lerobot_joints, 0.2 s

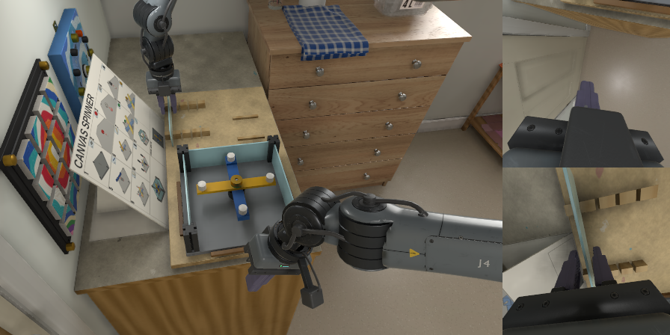R joints 60 39 -121 62 -36 0 30, 433 -383 879, 0 0 -100, -100 1 0, 24. L joints -26 40 -26 115 -7 -56 -38, 294 250 966, 37 -1 -93, -93 0 -37, 0. Torso joints 787. Base. Camera 373 506 1572, -16 -65 -74, -98 19 4
{"right_j1.pos": 60.1, "right_j2.pos": 39.0, "right_j3.pos": -120.7, "right_j4.pos": 61.8, "right_j5.pos": -35.8, "right_j6.pos": -0.1, "right_j7.pos": 30.1, "right_grip.pos": 26, "left_j1.pos": -25.7, "left_j2.pos": 40.2, "left_j3.pos": -26.5, "left_j4.pos": 115.2, "left_j5.pos": -6.6, "left_j6.pos": -55.9, "left_j7.pos": -37.6, "left_grip.pos": 0, "t1.pos": 786.6, "forward.pos": 0.0, "left.pos": 0.0, "turn_left.pos": 0.0}

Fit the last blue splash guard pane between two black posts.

{"right_j1.pos": 60.0, "right_j2.pos": 38.9, "right_j3.pos": -120.7, "right_j4.pos": 61.7, "right_j5.pos": -35.8, "right_j6.pos": 0.0, "right_j7.pos": 30.0, "right_grip.pos": 0, "left_j1.pos": -25.7, "left_j2.pos": 40.2, "left_j3.pos": -26.5, "left_j4.pos": 115.2, "left_j5.pos": -6.6, "left_j6.pos": -55.9, "left_j7.pos": -37.5, "left_grip.pos": 0, "t1.pos": 786.6, "forward.pos": -0.1, "left.pos": 0.0, "turn_left.pos": 0.0}
